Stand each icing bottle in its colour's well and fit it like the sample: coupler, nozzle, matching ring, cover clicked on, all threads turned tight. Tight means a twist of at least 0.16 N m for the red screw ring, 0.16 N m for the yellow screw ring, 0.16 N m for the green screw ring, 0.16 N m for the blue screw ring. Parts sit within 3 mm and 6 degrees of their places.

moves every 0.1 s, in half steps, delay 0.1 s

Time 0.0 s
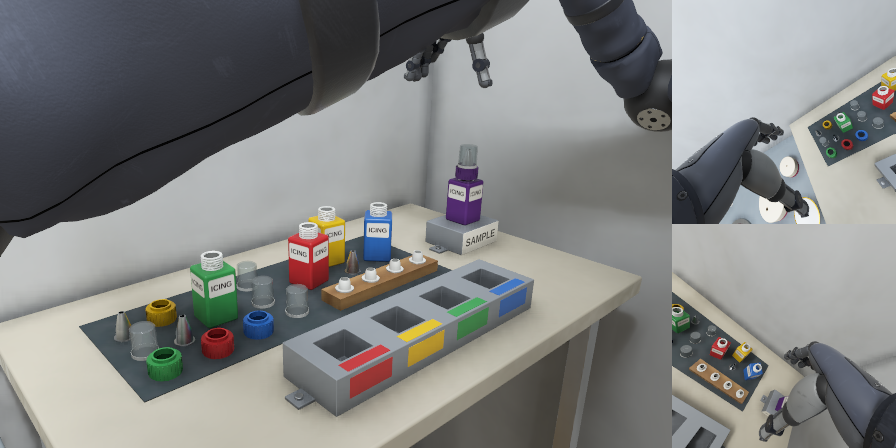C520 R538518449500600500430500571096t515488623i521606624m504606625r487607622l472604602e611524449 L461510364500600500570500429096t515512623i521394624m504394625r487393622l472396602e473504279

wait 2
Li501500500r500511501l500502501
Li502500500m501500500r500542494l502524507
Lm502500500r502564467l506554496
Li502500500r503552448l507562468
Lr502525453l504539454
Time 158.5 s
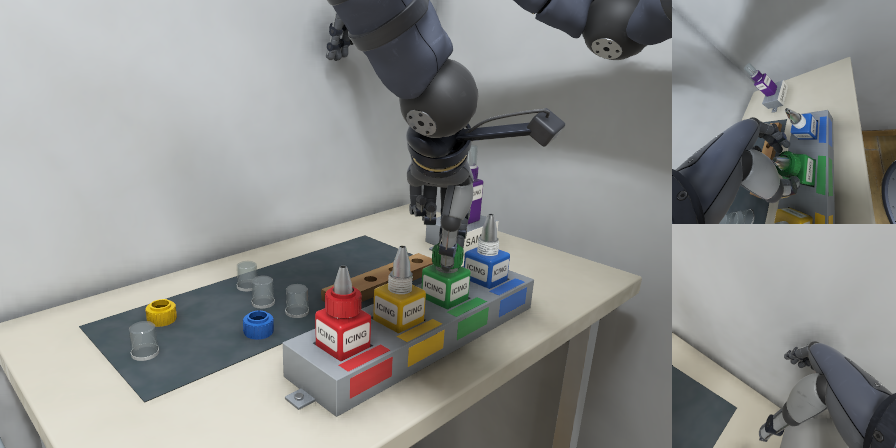C520 R510513489500600500430500571096t515488623i521606624m504606625r487607622l472604602e597501459 L536565413501600501484501401045t515483624i524423625m506424626r490460566l478460558e483457364

L500502500499390501500l501500501e499648493
L499500501499390501500l501501501
L503500503501392501500e554586534
L504502504501390501500
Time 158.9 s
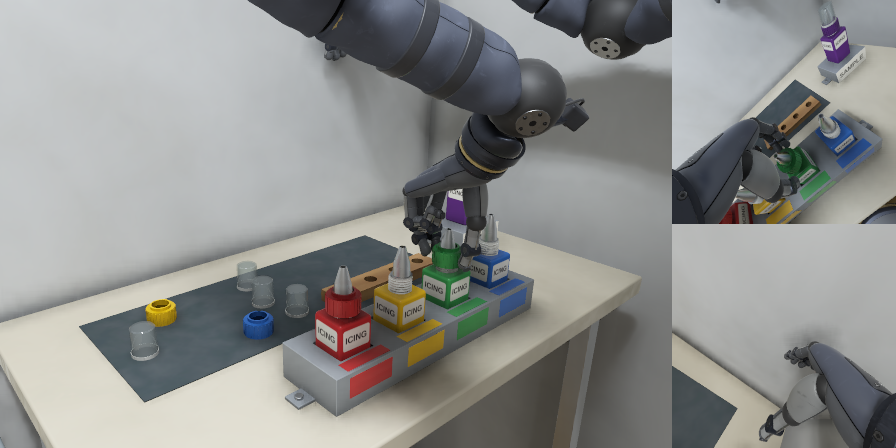C520 R509513489500600500430500571096t515488623i521606624m504606625r487607622l472604602e597501459 L535566412501600500562499421045t515483624i524423625m506424626r490460566l479460559e482485363

L503500503500410500500e553556527
L501500501499454501500
hold
hold
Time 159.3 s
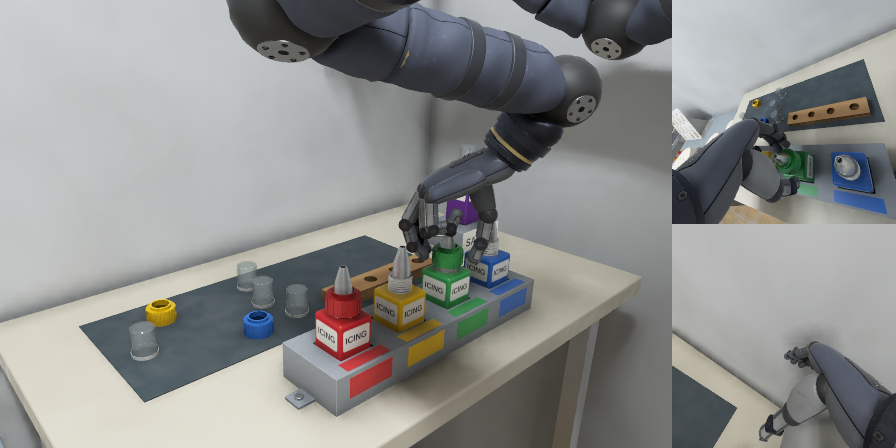C520 R509513489500600500430500571096t515488623i521606624m504606625r487607622l472604602e597501459 L535566412500600500596500471045t515483624i524423625m506424626r490460566l479461560e492496368

hold
L501500501500502500500t500495500i500505500m500505500
L501500501500504500500
Lt500495500i500505500m500505500
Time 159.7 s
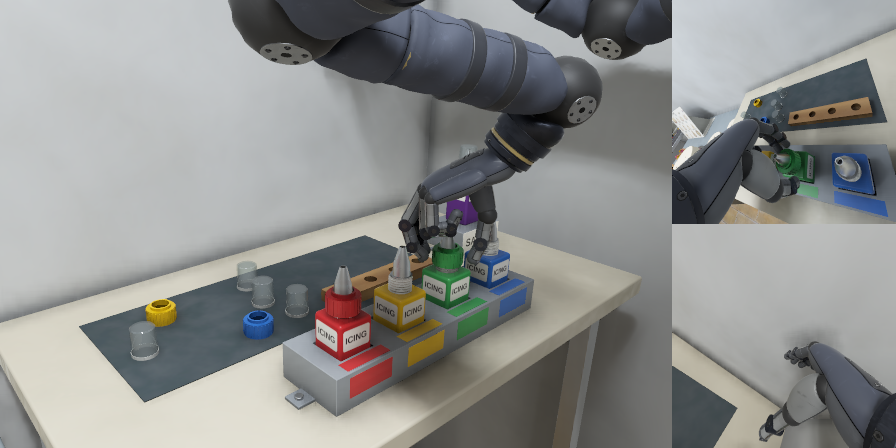C520 R509513489500600500430500571096t515488623i521606624m504606625r487607622l472604602e597501459 L535566412500600499596500471043t515482624i524424625m506424626r490460566l479461560e492496368

Lt500496500i500505500m500505500
L500500500501504499500t500496500i500505500m500506500
L500500500501514499500t500499500i500505500m500501500
L500500500500546500500t500496499i499502499m500502499
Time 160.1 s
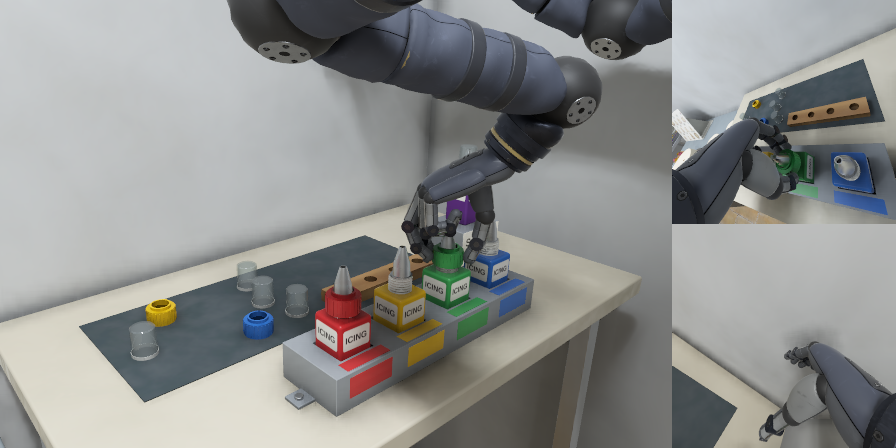C520 R509513489500600500430500571096t515488623i521606624m504606625r487607622l472604602e597501459 L535566412500600500595500469033t515478624i524430626m506430626r490460566l479461560e492495368

L501502499500580500500t501488497i499504498m500505497r500500497l500500498e458454479
L500500497499596499500t501483496i499506498m500508497l501500497e442470453
L500500497499598499500t500487497m500506498r500500497e434500427
L499500499501598499500t500487497m500507498r500500497l501499497e439504420
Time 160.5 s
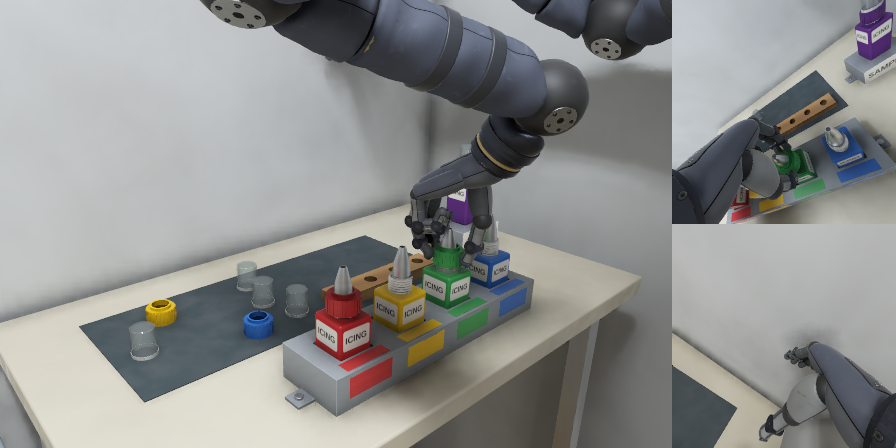C520 R509514489500600500430500571096t515488623i521606624m504606625r487607622l472604602e597501459 L535566412500600499567500426031t516476624i524431625m506430625r490460564l479461558e483489363

L499500499501598499500t500485497i499508499m500508498r500500497
L500500500501598499500t500483496i499508498m500509497r500500497l500500498
L500500500501598499500i499509498r500500497l500500498e476418484
L500500500500596500500l500500498
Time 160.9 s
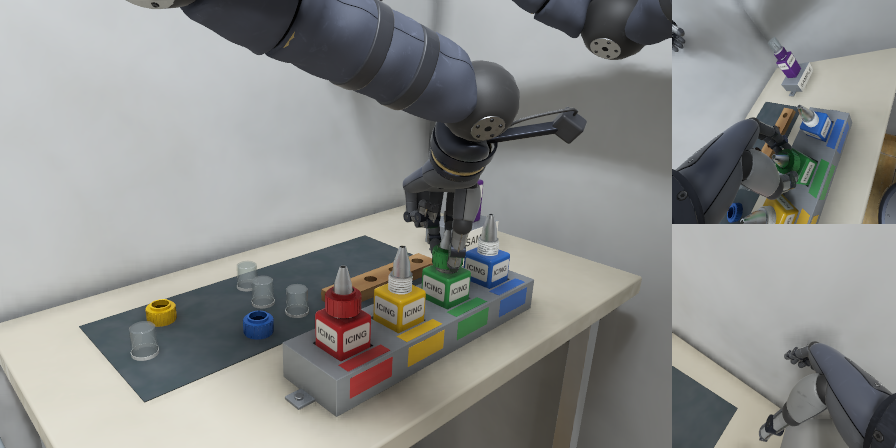C520 R509513489500600500430500571096t515488623i521606624m504606625r487607622l472604602e597501459 L535566412500600500500500400030t515476624i524431625m506430625r490460561l479460555e472484349

L501500501499590499500r500499497l500499498e527386546
L499500501500576497500
L499500501501560499500t501484496i499507498l500499498
L500498500500550500500i499508498r499499499
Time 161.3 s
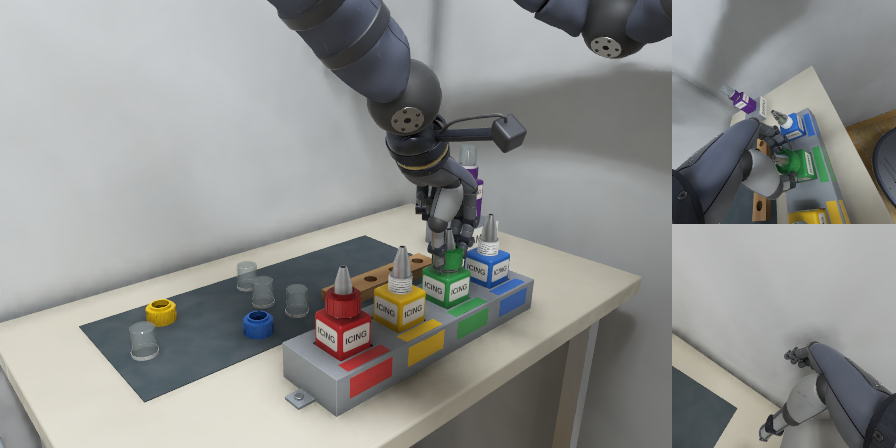C520 R509513489500600500430500571096t515488623i521606624m504606625r487607622l472604602e598501459 L535566412500600500438500421030t515476624i524431625m506431625r491459558l479460553e476462357

L500498503500548500500t500483495l500499499e554456546
L501498501499554499500t500485497i499507499m500508498r499499499e537482531
L500500500499562499500t499488497i499505499m500506498r500499499e523502522
L500500500499570499500t500487497i499506499m500507498r500498499e516518520
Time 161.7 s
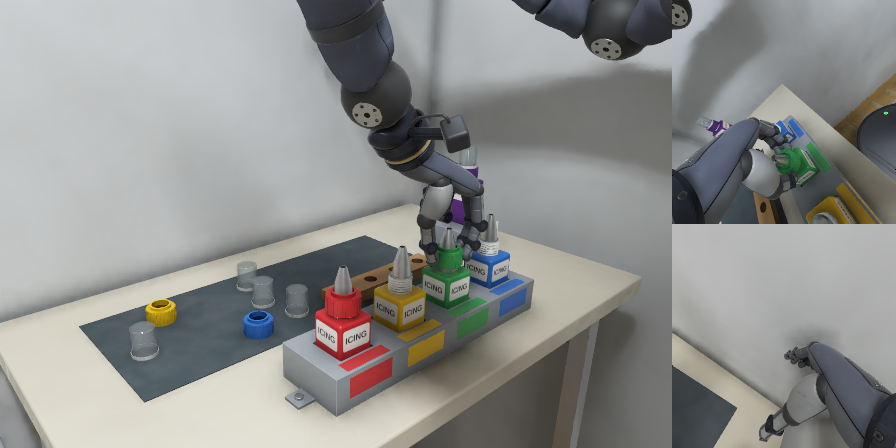C520 R509514489500600500430500571096t515488623i521606624m504606625r487607622l472604602e597501459 L535566412500600501413500451030t515476624i524431625m506431625r490458557l478459551e487453366

L503500500500582500500t499488498e509538519
L503500500500592500500t500486496i499507498m500508497e505552514
L500500500500598500500t500484496i499508498m500509497e505570514
L500500500499586501500t500482495e509570516
